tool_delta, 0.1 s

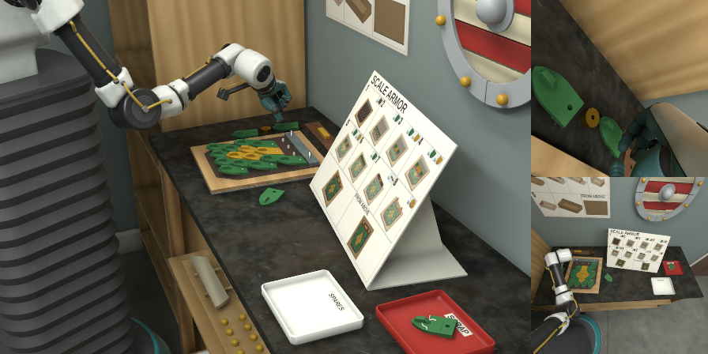R 13 703 1762, 44 90 2, -8 1 100, 3, tips 18 34 107, 18 60 108, 7 44 74, -10 40 66, -21 39 60. Base. Camera 748, -2 44 90, 100 4 0

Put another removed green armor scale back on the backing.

R500540512495494506501t500500500i500500500m500500500r500500500l500500500 B500500500
